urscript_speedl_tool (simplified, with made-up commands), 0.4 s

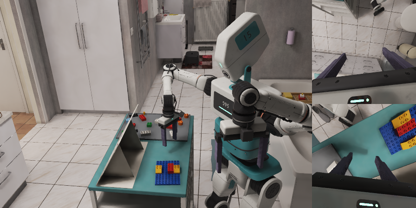R 27 942 1441, 0 100 -1, -68 -1 -73, 79. L 238 617 775, 0 100 0, 99 0 10, 128. Base. Camera 1016, -2 44 90, 100 6 0

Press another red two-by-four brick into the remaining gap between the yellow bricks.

right: speedl(in_tool([-0.131, -0.176, 0.003, 0.01, 0.01, 1.11]), a=5)
right: rq_move(97)
left: speedl(in_tool([0.000, 0.000, 0.000, 0.00, 0.00, 0.00]), a=5)
left: rq_move(0)
set_base([0.000, 0.000, 0.000])
